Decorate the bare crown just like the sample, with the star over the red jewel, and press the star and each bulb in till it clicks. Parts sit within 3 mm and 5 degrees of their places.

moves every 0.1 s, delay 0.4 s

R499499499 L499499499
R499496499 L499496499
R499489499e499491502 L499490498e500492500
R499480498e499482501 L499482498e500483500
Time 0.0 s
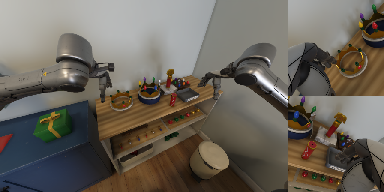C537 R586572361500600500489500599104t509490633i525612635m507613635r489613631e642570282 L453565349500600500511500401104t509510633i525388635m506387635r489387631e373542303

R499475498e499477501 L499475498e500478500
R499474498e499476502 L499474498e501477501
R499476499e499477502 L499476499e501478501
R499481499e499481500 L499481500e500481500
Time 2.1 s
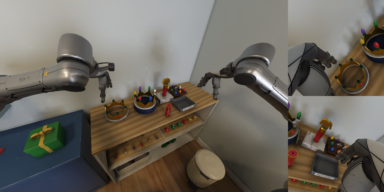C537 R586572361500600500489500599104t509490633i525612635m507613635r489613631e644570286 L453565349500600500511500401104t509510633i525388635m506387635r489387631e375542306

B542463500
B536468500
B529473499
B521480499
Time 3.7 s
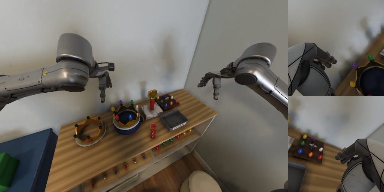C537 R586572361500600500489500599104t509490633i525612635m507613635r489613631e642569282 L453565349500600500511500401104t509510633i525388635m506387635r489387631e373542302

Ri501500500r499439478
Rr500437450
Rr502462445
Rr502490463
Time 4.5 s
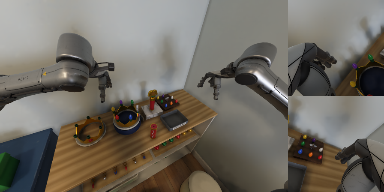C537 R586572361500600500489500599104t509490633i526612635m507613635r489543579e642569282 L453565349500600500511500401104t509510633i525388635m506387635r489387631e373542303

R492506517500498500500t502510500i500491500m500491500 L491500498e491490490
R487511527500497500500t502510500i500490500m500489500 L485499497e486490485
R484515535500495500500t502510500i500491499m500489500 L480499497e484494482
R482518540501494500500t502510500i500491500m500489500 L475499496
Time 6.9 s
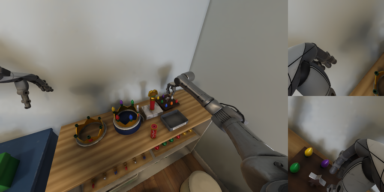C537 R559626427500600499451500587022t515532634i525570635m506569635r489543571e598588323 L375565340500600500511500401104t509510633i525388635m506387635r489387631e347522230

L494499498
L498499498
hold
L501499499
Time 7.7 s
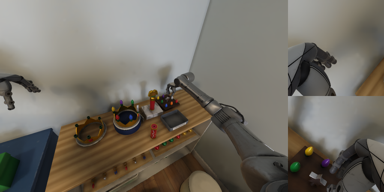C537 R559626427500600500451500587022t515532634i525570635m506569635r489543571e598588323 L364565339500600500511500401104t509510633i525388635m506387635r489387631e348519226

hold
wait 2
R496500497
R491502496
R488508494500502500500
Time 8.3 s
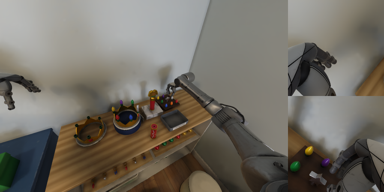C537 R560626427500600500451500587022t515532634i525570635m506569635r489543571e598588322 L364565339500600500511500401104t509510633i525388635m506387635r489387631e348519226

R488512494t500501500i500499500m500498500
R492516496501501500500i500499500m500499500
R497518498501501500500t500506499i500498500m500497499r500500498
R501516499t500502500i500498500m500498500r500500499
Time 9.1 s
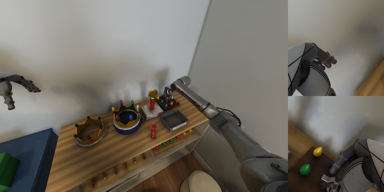C537 R554634425500600500454500589019t516533634i525569635m506568635r489543571e596593321 L364565339500600500511500401104t509510633i525388635m506387635r489387631e348519226

Rt501505500i500495500m500495500
R500497499t500501500i500497500m501500500
R500490499t501507498i499498499m500498498r500500499
R500480499t502514495i499496498m500495496r500500497
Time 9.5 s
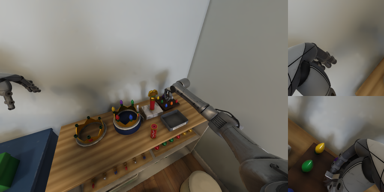C537 R554637425500600500454500589011t516536634i525564635m506563636r489543571e595595320 L364565339500600500511500401104t509510633i525388635m506387635r489387631e348519226

R499466499t502519493i498493497m499491496r500500497
R495456498t502517494r500500497
R488451498t501516494i499491496r500500497
R481450498t501516495i499491497r500500497
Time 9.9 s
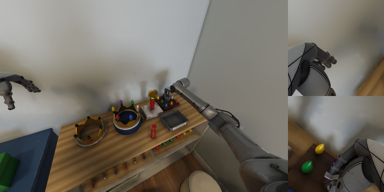C537 R554635425500600500454500589009t516537635i526562636m507562636r489543571e596594320 L364565339500600500511500401104t509510633i525388635m506387635r489387631e348519226

R474453497t501516495r500500497
R469457495499501500500t501516494r500501497
R464462492t501516494r500501497
R460466491t501516494r500501497
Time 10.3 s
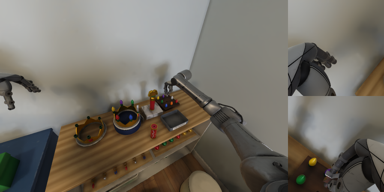C537 R550615425500600501454499589007t517539634i526562635m506561635r489544567e596585325 L364565339500600500511500401104t509510633i525388635m506387635r489387631e348519226

R457470489t501516495
R455474486500500500500t501516495r500501498
R454479484t501516495
R454482483t501517494r500502499e474491510
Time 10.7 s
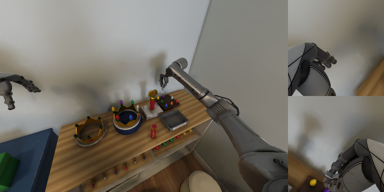C537 R535598423500600500455500589007t517539634i526562635m506561635r489544563e588578331 L364565339500600500511500401104t509510633i525388635m506387635r489387631e348519226

R453485481t501517494e474491509
R453487479500500500500t501516494
R454490477t501516494
R454493475500501500500t501516495
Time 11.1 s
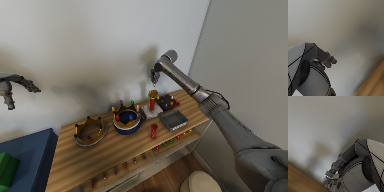C537 R518588418500600500455500589007t517539634i526562635m506561635r489545561e581576334 L364565338500600500511500401104t509510633i525388635m506387635r489387631e348519226

R454494473t501516495
R455497472t501516495
R456499470t501516494
R458500469t501516494
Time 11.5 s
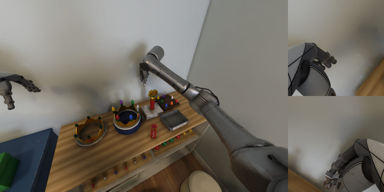C537 R494582408500600500456500590007t517539634i526562635m506561635r489547560e566573338 L364565338500600500511500401104t509510633i525388635m506387635r489387631e348519226

R459502467t501516494
R459504466t501516495
R461505465500501500500t501516495
R462506464t501516495e472502495
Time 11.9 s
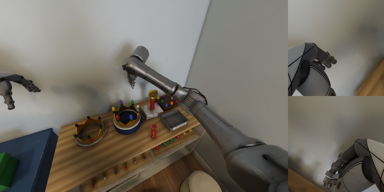C537 R474582396501600500456500590007t517539634i526562635m506561635r489547560e554574338 L364565338500600500511500401104t509510633i525388635m506387635r489387631e349519226

R463508462t501516494e480491499
R465510461t501516494e486480503
R467511460499500501500t501516494e487474504
R468512460t501516495e485471503
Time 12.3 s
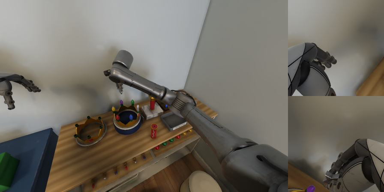C537 R458584384501600500457500590007t517538634i526562635m506561635r489547560e544576337 L364565339500600500511500401104t509510633i525388635m506387635r489387631e349519226

R470514459t501516495e482473501
R472516458t501516495e476489496
R474518458500501500500t501516495e472504491
R475519457t501516495e472503490
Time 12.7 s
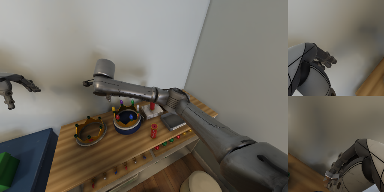C537 R440589365501600500457500590007t517539634i526562635m506561635r489547560e535566338 L365565339500600500511500401104t509510633i525388635m506387635r489387631e349519226

R478523458t500516494e475499491
R481526460t500516494e477504490
R486528467499500501500t500516494
R490528475t500516495
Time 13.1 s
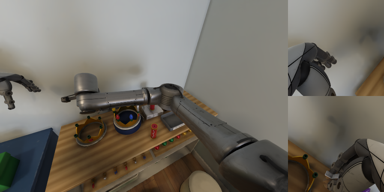C537 R429596350501600500458500591007t517538634i526562635m506561635r489547560e527563336 L365565339500600500511500401104t509510633i525388635m506387635r489387631e349519226

R495524485t500516495
R499517493t500516495
R501508497t500516495
Rt500516494
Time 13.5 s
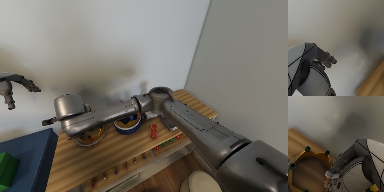C537 R420607334501600500458500591007t517539634i526562635m506561635r489547560e518566332 L365565339500600500511500401104t509510633i525388635m506387635r489387631e349519226

Rt500516494
Rt500516494
Rt500516495
R501501499501498501500t500516495
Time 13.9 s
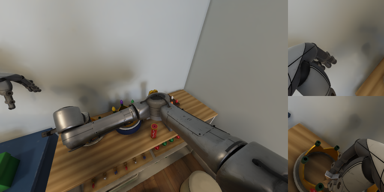C537 R418615330500600500458500591007t517538634i526562635m506561635r489547560e516571330 L365565339500600500511500401104t509510633i525388635m506387635r489387631e349519226

R500502498502497501500t500516495
R500503498502496502500t500516495
R500503497501496502500t500516495
R501503498501497501500t500516494
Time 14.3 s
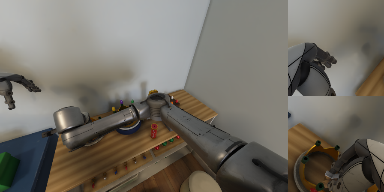C537 R418615330500600500458500591007t517538634i526562635m506561635r489547560e516572330 L365565339500600500511500401104t509510633i525388635m506387635r489387631e349519226

R501503499t500516494
R501504499t500516494
R501504499500500501500t500516495
R501504499t500516495
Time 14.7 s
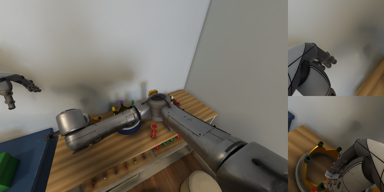C537 R418617329498600502454497589007t517538634i526562635m506561635r489547560e517572330 L365565339500600500511500401104t509510633i525388635m506387635r489387631e349519226

R502505499t500516495
R502505499t500516495
R501505500t500516495
R501505500t500516495
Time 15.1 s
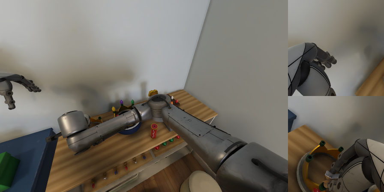C537 R418619329497600502452497588007t517538634i526562635m506561635r489547560e518574330 L365565339500600500511500401104t509510633i525388635m506387635r489387631e349519226

R501504499t500516494
R501504499t500516494
Rt500516494 L501499499
Rt500516495
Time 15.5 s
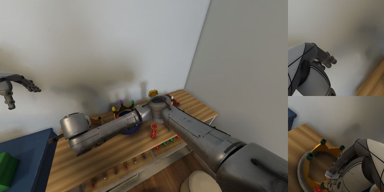C537 R418622329497600502452496588007t517538634i526562635m506561635r489547560e518575330 L365565339500600500511500401104t509510633i525388635m506387635r489387631e349519226

Rt500516495
Rt500512496i499494497m500494497
R501502499t500504499i500498499m500498499
R501501499t500499500i500501500m500501500
R501499499e499495501
R501496499i500501500m500501500e498494501
R501488499t500499500i500501500m500501500
R503480499t500498500i500503500m500503500
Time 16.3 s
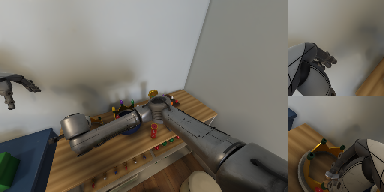C537 R418622329497600503452496588008t516538634i526562635m507561635r489547560e518576330 L365565339500600500511500401104t509510633i525388635m506387635r489387631e349519227

R510475497500499500500t499493499i500507500m500508500r500499503
R520474495t499491500i500510500m500511500r500497506
R533474493500498500500t499493500r500497507
R544475492500498499500r500498507e533486515
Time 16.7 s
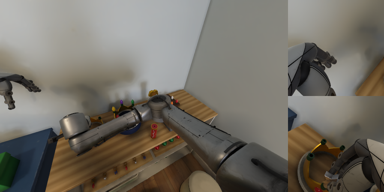C537 R418620329497600502452497588011t516536634i526564635m507563635r489547560e518574330 L365565339500600500511500401104t509510633i525388635m506387635r489387631e349519226

R550478494500498499500r500499505e538473517
R551479496500498499500e541473515
R552481498499497498500r500500502e544483511
R553482500499497498500e548489508
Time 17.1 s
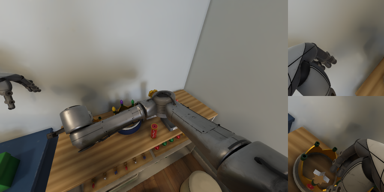C537 R426610327496600503451496587029t515528634i526573635m507573635r489544566e525570334 L365565339500600500511500401104t509510633i525388635m506387635r489387631e349519226

R554483503499498499500e552491505
R554484506499498499500e556489502
R553486509499497499500
R551487510499497498500
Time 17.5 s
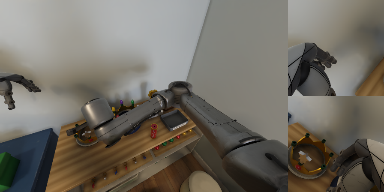C537 R450600326497600503447496585031t515527634i526574635m507574635r489543571e549560341 L365565339500600500511500401104t509510633i525388635m506387635r489387631e349519226

R542490510
R531492509500498499500e532514491
R525493508e510568486
R528494510500498499500e489608476
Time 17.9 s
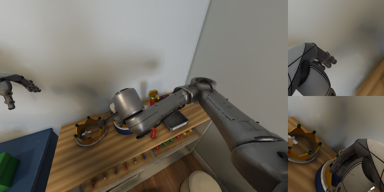C537 R469594328497600502444496583031t515527634i526574635m507574635r489543571e567557340 L364565339500600500511500401104t509510633i525388635m506387635r489387631e348519226

R539495516e486602467
R548495522499499499500e507560471
R550495526500498498500e542508482
R548495528501497498500e566472488
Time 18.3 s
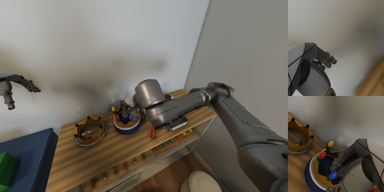C537 R484590332497600502442497581031t515527634i526574635m507574635r489543571e581568336 L364565339500600500511500401104t509510633i525388635m506387635r489387631e348519226

R546495531500497499500e566469484
R544497534500498500500e549482480
R540500536500498500500
R538503538500498500500
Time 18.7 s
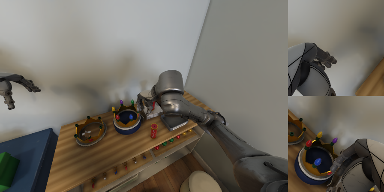C537 R505587343498600501439498579031t515527634i526574635m507574635r489543571e595590323 L364565339500600500511500401104t509510633i525388635m506387635r489387631e348519226

R537506540500497500500
R535508541
R532511542501498500500
R529514543501498499500
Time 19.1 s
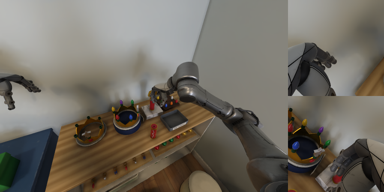C537 R522587358499600500436499576031t515527634i526574635m507574635r489543571e612585315 L364565339500600500511500401104t509510633i525388635m506387635r489387631e348519226

R525519543501498499500
R522523542501498500500
R519528540501498500500
R516533538501498499500
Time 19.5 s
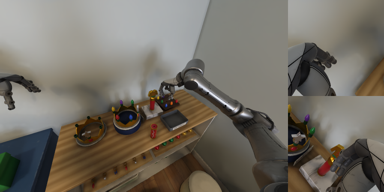C537 R537592376499600500432500574031t515527634i526574635m507574635r489543571e616584312 L364565339500600500511500401104t509510633i525388635m506387635r489387631e348519226

R513539533501498499500
R509543527501498500500
R505543518501498500500
R503539510
